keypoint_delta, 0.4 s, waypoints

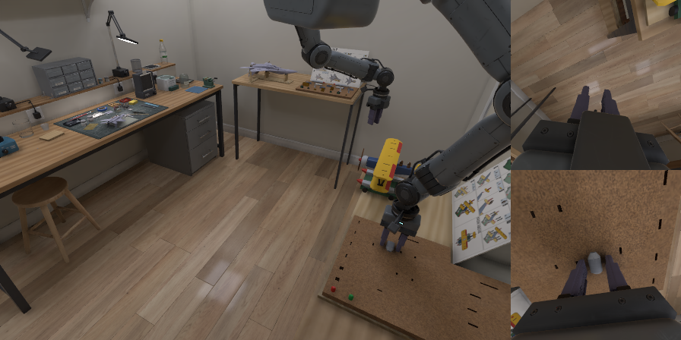R 428 670 619, -1 100 1, -87 -1 50, 36. L 570 544 1273, 0 100 0, -89 0 -45, 26. Base. Camera 1534, 1 55 84, 100 -1 0

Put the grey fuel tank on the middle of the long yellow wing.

R501502500469500517531501482 L500500500 B500500500
